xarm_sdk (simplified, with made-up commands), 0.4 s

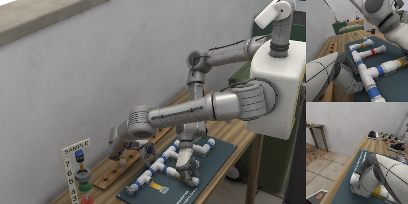R 318 118 31, -46 7 -88, 14 99 0, 16, tips 15 28 134, 16 72 135, 7 49 67, -11 47 60. L 546 81 31, -40 6 -91, 14 99 0, 16, tips 15 -28 134, 16 -73 136, 7 -47 80, -11 -44 71. Base. Camera -135 1336 1245, 40 -75 -52, -89 -45 -4
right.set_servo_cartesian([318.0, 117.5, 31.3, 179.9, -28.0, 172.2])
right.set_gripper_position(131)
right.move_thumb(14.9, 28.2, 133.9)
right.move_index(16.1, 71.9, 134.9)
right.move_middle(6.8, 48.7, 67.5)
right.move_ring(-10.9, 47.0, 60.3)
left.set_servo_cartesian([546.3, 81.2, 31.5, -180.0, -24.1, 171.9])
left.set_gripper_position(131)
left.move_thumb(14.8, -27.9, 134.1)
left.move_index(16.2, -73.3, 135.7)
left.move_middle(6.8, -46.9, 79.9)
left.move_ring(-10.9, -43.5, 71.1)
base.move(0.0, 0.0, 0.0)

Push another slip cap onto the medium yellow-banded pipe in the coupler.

right.set_servo_cartesian([317.8, 116.3, 30.6, 180.0, -28.0, 172.2])
right.set_gripper_position(6)
right.move_thumb(14.9, 42.0, 130.1)
right.move_index(18.3, 59.0, 132.2)
right.move_middle(6.9, 48.3, 67.2)
right.move_ring(-10.9, 47.1, 60.3)
left.set_servo_cartesian([546.4, 79.8, 31.3, -179.9, -24.1, 171.9])
left.set_gripper_position(133)
left.move_thumb(14.4, -27.6, 134.1)
left.move_index(16.0, -73.5, 135.7)
left.move_ring(-10.9, -43.6, 71.1)
base.move(0.0, -0.1, 0.0)
